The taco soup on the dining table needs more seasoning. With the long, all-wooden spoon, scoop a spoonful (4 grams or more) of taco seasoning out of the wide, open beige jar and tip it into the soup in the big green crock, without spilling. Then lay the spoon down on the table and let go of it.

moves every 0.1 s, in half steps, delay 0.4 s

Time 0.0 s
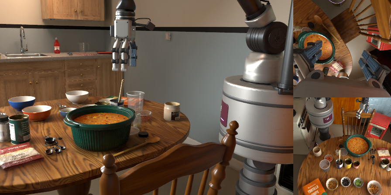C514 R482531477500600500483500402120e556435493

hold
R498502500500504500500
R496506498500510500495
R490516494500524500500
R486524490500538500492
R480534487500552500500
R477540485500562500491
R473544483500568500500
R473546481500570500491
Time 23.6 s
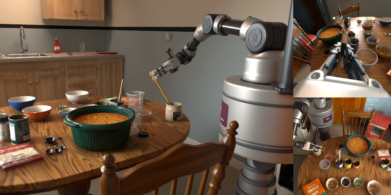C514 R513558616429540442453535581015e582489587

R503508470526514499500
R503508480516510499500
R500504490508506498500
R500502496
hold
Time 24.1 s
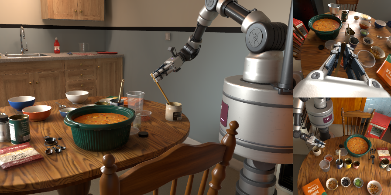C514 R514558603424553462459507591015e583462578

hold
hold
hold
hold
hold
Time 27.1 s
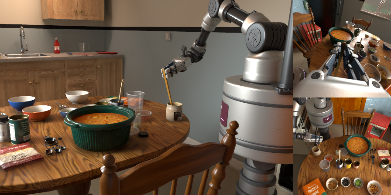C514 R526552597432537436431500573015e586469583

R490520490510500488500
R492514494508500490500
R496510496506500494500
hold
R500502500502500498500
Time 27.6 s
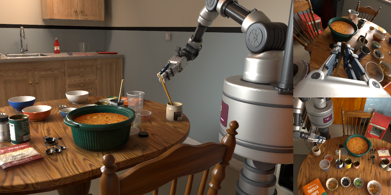C514 R522557593438551441431500573015e583464579

R496498500
R494498496502500496500
R490496490506500494500
R485496485508500492500
R477498477512500488500
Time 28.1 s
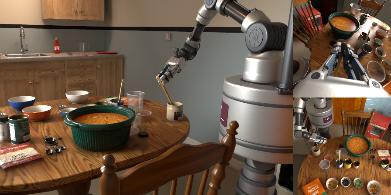C514 R521559592440556443431500573015e581462577

R469502471515500485500
R463504465519500481500
R461504463519500479500
R459496467519502481500
R461484473515504483500
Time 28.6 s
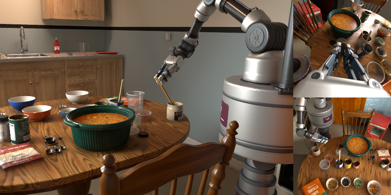C514 R517559588444564448431499573015e577456571

R465464485510506488500
R468450495506510494500
R472444503502512498500
R478448505500512500500
R482460505
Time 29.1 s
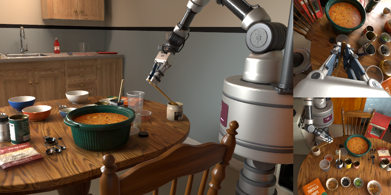C514 R507557580455580459433500574015e570447559

R488474504500504500500
hold
R498496500500502500500
hold
hold
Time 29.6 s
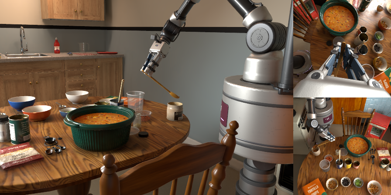C514 R501546580453581464439499579015e571442554

hold
hold
R494496494
R486492488
R471482473502500498500
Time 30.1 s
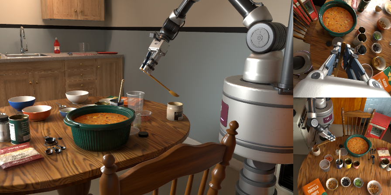C514 R501545580453581465440500580015e571441554

R459476463504500496500
R444472446504500494500
R432476436
R424480429
R422486429500498500500
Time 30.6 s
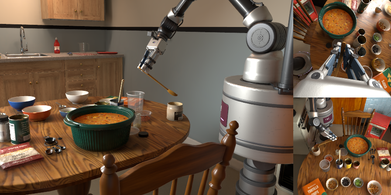C514 R497542577454581465440500580015e571440552

R423490425
R423494423
R421494421
R419492421
R419494421500498502500
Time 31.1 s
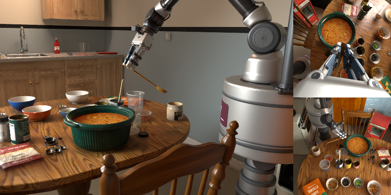C514 R478537558456583466439500579015e562439540

R419496421
R419498423
R421496423498500504500
R425496427
R428496431498500504500
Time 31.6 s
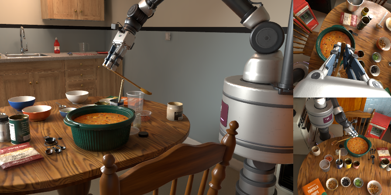C514 R457536538456583466438500579015e552443531

R432496436498498504500
R434496438496498504500
R438494440496500506500
R444494444496500508500
R450492450496500508500
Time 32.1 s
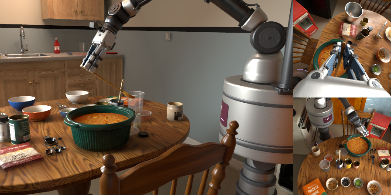C514 R440535521455582465438500578015e543450525

R454492454494500510500
R463488465490500514500
R477486473485500517500
R496476490481498521500
R512468506479500525500
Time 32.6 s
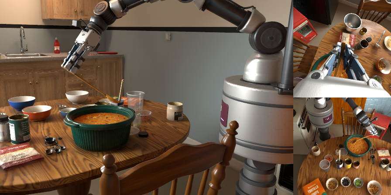C514 R426533507451578461437500578015e535460519

R529462523477500529500
R545462534475500531500
R557466542475500531500
R560468548475500531500
R564474552475498531500
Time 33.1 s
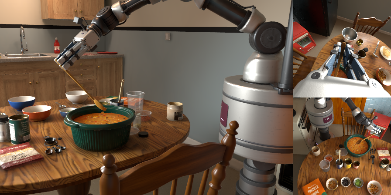C514 R423528503439562451437500578015e536459519

R566478554475498531500
R570484557475500531500
R572488557475500531500
R574496559475498531500
R572502559475498531500
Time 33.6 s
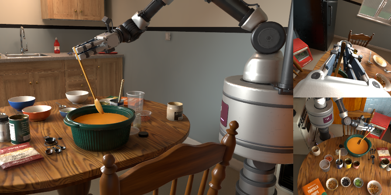C514 R440520516425528440437500578015e546449531

R574510559475498533500
R576514559475498533500
R574520557475498531500
R566524550477498527500
R551522538483498521500
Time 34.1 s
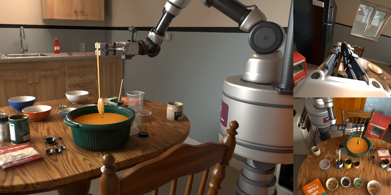C514 R456519529421497438438500579015e548453542

R531516523489496516500
R516508509494498508500
hold
hold
R500500500500498500500
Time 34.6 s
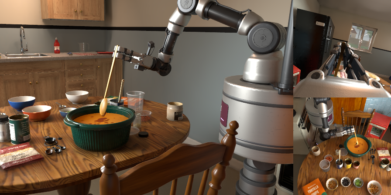C514 R472523543426467441438500578015e548471557

hold
hold
hold
hold
hold
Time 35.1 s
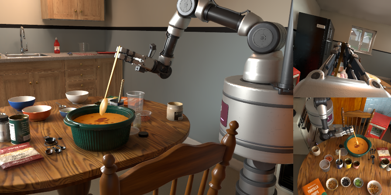C514 R473524543427466441437500578015e548472558

hold
hold
hold
R494492496502500496500
R488480492506500492500
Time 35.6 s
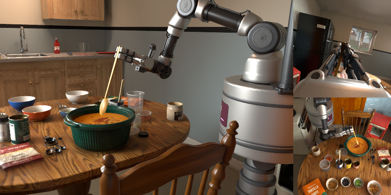C514 R473524543427466441437500578015e548472558

R479460485513500484500
R473448481519500477500
R475444483523500473500
R484448493523500473500
R507462516519502477500
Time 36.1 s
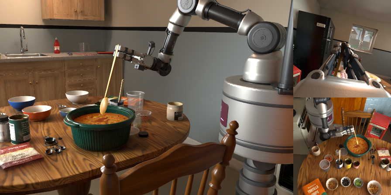C514 R471521542426470440437500578015e548469557

R527474535515504481500
R544484550513502484500
R552490556510502486500
R558496560508502488500
R564498564506502490500
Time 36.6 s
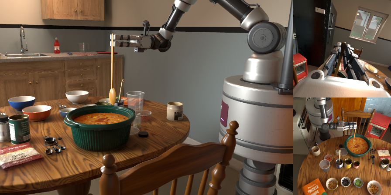C514 R469510541422498438438500578015e557448549

R568500570506502492500
R569502573506502492500
R569504573506502492500
R570504571506502492500
R568506568504504494500
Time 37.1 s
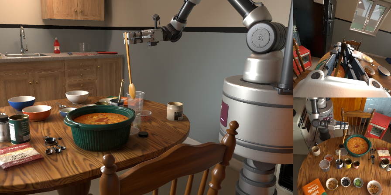C514 R483508556421512440440500580015e569441552

R566508566504504494500
R562510564504504494500
R558512562504502494500
R556514560502502496500
R554516558502504496500
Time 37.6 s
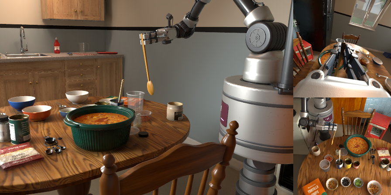C514 R502509576420520444442500582015e582440560

R552520556502504496500
R548524552504504496500
R540534547502506496500
R535544541502508498500
R529546533500508498500
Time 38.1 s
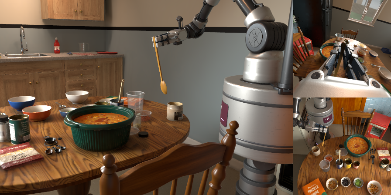C514 R515512590419525446444500583015e588443565

R521542525500506500500
R513532516500506500500
R508520510
R504508504
R502502502
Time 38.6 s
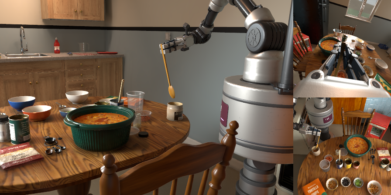C514 R525523601417527451449500586015e594450574

hold
hold
R510504494502496504500
R524512487506490510500
R545522482507484518500
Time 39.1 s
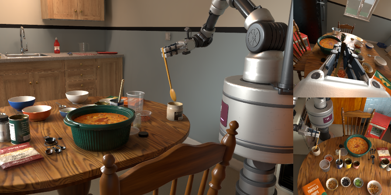C514 R526526603416527452451500587015e594452575

R559532478509480524500
R567542478509478528500
R571552478511478530500
R565566478513482530500
R557576476515488529500
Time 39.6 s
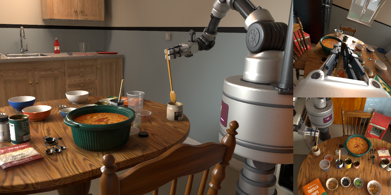C514 R532528600418522447445492583015e596455577

R541576475513492522500
R529566481511496516500
R514548491
R504530496
R492516496506502496500
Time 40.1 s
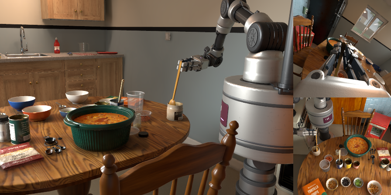C514 R548544594423507437439468572015e602471587

R485508485510502490500
R475508475519504485500
R467512469523504479500
R463516471523506477500
R463516477519510477500
